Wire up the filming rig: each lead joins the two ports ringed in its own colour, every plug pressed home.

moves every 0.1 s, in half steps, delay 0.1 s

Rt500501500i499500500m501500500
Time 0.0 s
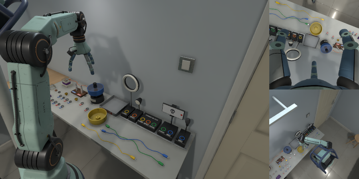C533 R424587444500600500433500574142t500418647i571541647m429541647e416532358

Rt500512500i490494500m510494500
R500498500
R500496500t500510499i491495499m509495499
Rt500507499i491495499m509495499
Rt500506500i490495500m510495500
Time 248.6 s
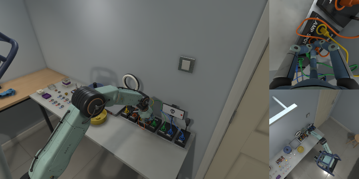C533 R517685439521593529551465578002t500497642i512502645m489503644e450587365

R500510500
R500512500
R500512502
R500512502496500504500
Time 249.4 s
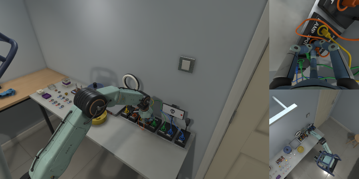C533 R517686439518595524552470580002t500497642i512502645m489504644e451590367

R502516502489500509500
R500516502491500505500
hold
hold
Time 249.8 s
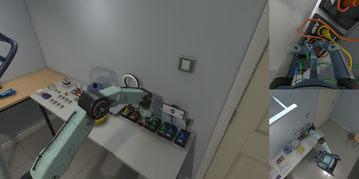C533 R517686439513598517554479582002t500497642i512502645m489504644e453594370

R500514500
R500512500i481493489m518493490
R500510500t500500499i486496493m512496494
R500508502t500490503i498502498m502502499
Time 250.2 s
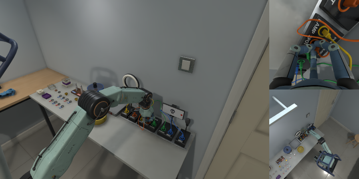C533 R517686439513598517554479582002t500497642i512502645m489504644e453594370

R500506502t500483505i506507501m494507502
R500502500500500500500t500484505i507508502m493508503
R500490500507500495500i507509502m493507502
R500480500513500491500t500497501i505507502m494505502
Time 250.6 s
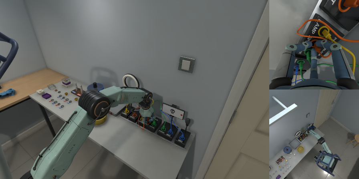C533 R517687439513598517554479582019t500482646i516507646m485508646e453594370

R498476500517500490500i503506501
R500478500515500490500
R500484500511500493500i501502500
Ri501500500m500501500
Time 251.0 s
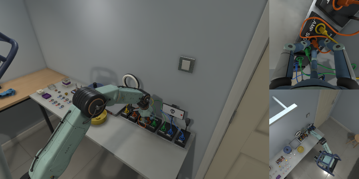C533 R517682440520594527552466579030t500479647i520514647m480512647e450587365

Ri500499500
Ri499498500m501500500
Rm501499500
Ri499498500
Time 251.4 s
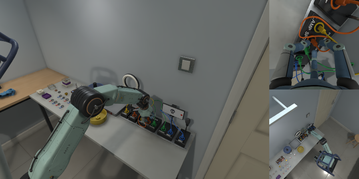C533 R517682440521593529551464578029t500479647i520512647m480512647e449586365

hold
Ri499499500m501499500
hold
hold
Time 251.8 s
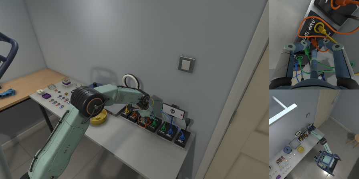C533 R517682440521593529551464578027t500479647i519511647m482511647e449586365

hold
hold
R501500506491500507500
R505500511482502514500
